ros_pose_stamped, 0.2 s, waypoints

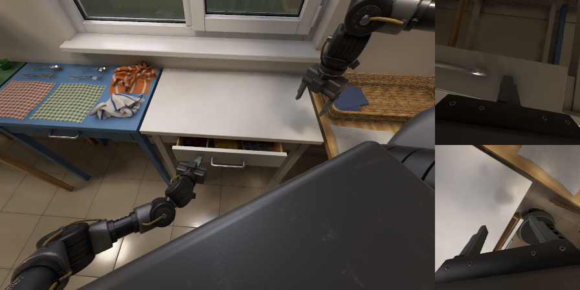R 380 -520 963, 0 0 -100, -98 -18 0, 89. L 474 -118 722, 67 -59 -46, 66 75 0, 0. Base. Head -26 57. Camera 112 -30 1404, 49 -24 -84, -44 -90 0
right_pose: {position: {x: 0.3801, y: -0.5203, z: 0.9634}, orientation: {x: 0.767, y: -0.642, z: 0.001, w: 0.001}}
right_gripper: {position: 0.0887}
left_pose: {position: {x: 0.4736, y: -0.1181, z: 0.7216}, orientation: {x: 0.302, y: 0.799, z: -0.183, w: 0.487}}
left_gripper: {position: 0.0000}
base: {forward: 0.0000, left: 0.0000, turn_left: 0.000}
head: {pan: -0.451, tilt: 0.999}

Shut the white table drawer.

right_pose: {position: {x: 0.3803, y: -0.5203, z: 0.9631}, orientation: {x: 0.767, y: -0.642, z: 0.001, w: 0.001}}
left_pose: {position: {x: 0.5045, y: -0.1367, z: 0.7174}, orientation: {x: 0.300, y: 0.799, z: -0.182, w: 0.488}}
base: {forward: 0.0000, left: 0.0000, turn_left: 0.001}
head: {pan: -0.440, tilt: 1.002}
